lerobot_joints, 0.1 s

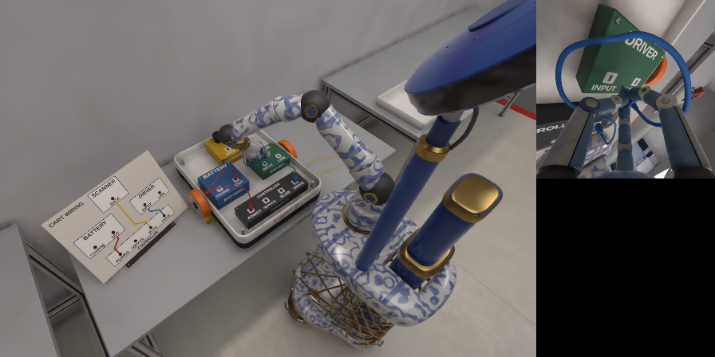R joints -15 45 23 85 -46 83 144, 523 112 921, 0 -62 -79, -1 -79 62, 6, tips 0 -3 144, 14 5 146, -13 5 146. Torso joints 504. Base. Camera -183 661 1824, 50 -41 -76, -63 -78 1
{"j1.pos": -15.2, "j2.pos": 44.6, "j3.pos": 22.6, "j4.pos": 84.9, "j5.pos": -46.5, "j6.pos": 83.3, "j7.pos": 143.8, "grip.pos": 4, "thumb_x.pos": 0.0, "thumb_y.pos": -3.3, "thumb_z.pos": 143.7, "index_x.pos": 13.7, "index_y.pos": 5.4, "index_z.pos": 146.3, "middle_x.pos": -13.5, "middle_y.pos": 5.4, "middle_z.pos": 146.0, "t1.pos": 503.6, "forward.pos": 0.0, "left.pos": 0.0, "turn_left.pos": 0.0}

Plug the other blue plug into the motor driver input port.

{"j1.pos": -15.4, "j2.pos": 44.9, "j3.pos": 22.4, "j4.pos": 86.6, "j5.pos": -47.0, "j6.pos": 80.7, "j7.pos": 145.1, "grip.pos": 0, "thumb_x.pos": 0.0, "thumb_y.pos": 6.2, "thumb_z.pos": 137.9, "index_x.pos": -7.4, "index_y.pos": -4.0, "index_z.pos": 133.9, "middle_x.pos": 6.7, "middle_y.pos": -4.1, "middle_z.pos": 133.9, "t1.pos": 503.6, "forward.pos": 0.0, "left.pos": 0.0, "turn_left.pos": 0.0}
